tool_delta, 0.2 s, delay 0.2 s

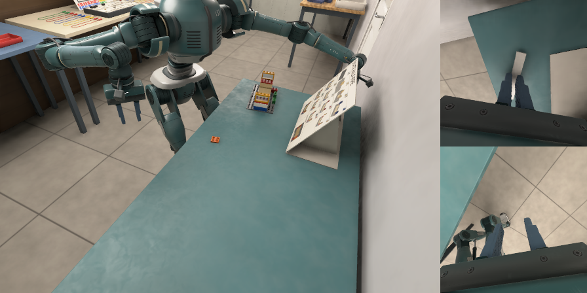R -270 481 672, 0 100 0, -91 0 -41, 38. L 635 613 1070, 0 100 0, -76 1 -65, 8. Base. Camera 632, 4 66 75, 100 -5 0

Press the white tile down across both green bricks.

R500500500 L500501500500500500514 B500500500
